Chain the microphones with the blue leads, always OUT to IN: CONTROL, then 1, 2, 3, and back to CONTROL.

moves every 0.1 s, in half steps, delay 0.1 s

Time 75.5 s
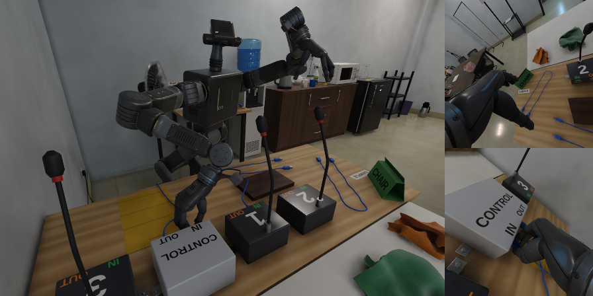C524 R477616371499600491415494447007t515537623i520561626m503557626r487553622l472553609e432542418 L583524467500600500419500559096t515512623i521394624m504394625r487393622l472396602e591515545

hold
hold
hold
R499496504t504536482i500475489m501488494r500498499
Rt502520492i500486495m501497497r500505500l499507501
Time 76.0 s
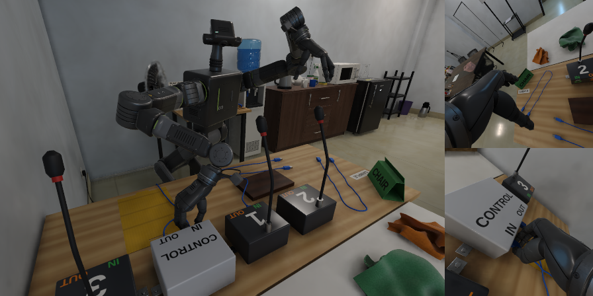C524 R478616371499600491415494447007t515537623i520561626m503557626r487553622l472553609e432542418 L583524467500600500419500559096t515512623i521394624m504394625r487393622l472396602e591515545

R499496504t500498499i502500498m500508499r500512500l500512500
Rt500489501i503507500m500511500r500516500l500514500
Rt500487501i502507499m501511500r500512499
R499492504t500489501i501506500m501506500l501508499
R498476512t500496500i501502500m501502500
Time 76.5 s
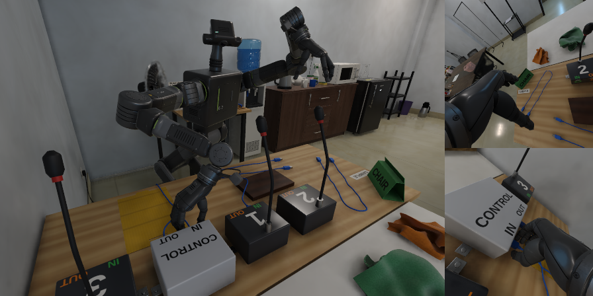C524 R477615371499600491415494448027t515526624i521568625m504568625r487569622l472568610e432542418 L583524468500600500419500559096t515512623i521394624m504394625r487393622l472396602e591515545

R500458528500498500500t499500500
R514442553500490500500t500501500i500499500
R533438577501480498500
R554446594501472498500
R568460597501470498500
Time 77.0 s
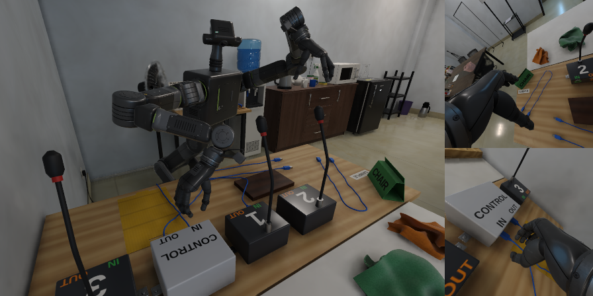C524 R481605382500600491420495441030t515524624i521569625m504569625r487570621l473572609e428541420 L583524468500600500419500559096t515512623i521394624m504394625r487393622l472396602e591515545

R580474599500468500500e545478483
R584482599500470500500
R585488597503470499500
R585492597503470499500
R586496595503468499500
